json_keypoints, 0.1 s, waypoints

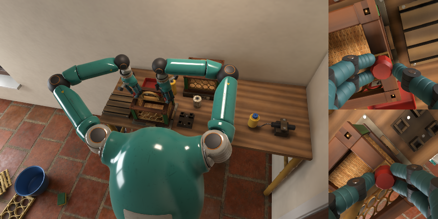R 413 12 176, 1 -1 -100, -76 -66 0, 18, tips 0 -18 145, 12 16 147, -12 18 147. L 438 198 177, 0 -1 -100, 45 89 0, 19, tips 0 19 145, 12 -18 146, -12 -18 146. Base. Camera -303 -187 1106, 56 18 -81, 13 -98 -13
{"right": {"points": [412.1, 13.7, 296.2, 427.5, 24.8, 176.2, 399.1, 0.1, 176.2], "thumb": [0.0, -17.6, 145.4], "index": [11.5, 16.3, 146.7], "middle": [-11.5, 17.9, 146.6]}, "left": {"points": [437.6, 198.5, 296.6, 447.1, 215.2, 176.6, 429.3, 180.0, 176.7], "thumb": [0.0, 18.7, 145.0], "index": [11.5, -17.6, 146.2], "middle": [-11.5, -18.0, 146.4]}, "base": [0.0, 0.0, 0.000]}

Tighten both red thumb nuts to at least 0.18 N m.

{"right": {"points": [412.7, 13.5, 295.1, 424.7, 11.9, 175.2, 401.9, 12.4, 175.1], "thumb": [0.0, -7.7, 141.5], "index": [11.5, 9.2, 144.7], "middle": [-11.5, 10.6, 144.5]}, "left": {"points": [438.1, 197.5, 296.3, 449.5, 200.7, 176.3, 427.3, 192.2, 176.3], "thumb": [0.0, 11.7, 142.8], "index": [11.5, -13.4, 144.7], "middle": [-11.5, -12.7, 144.9]}}
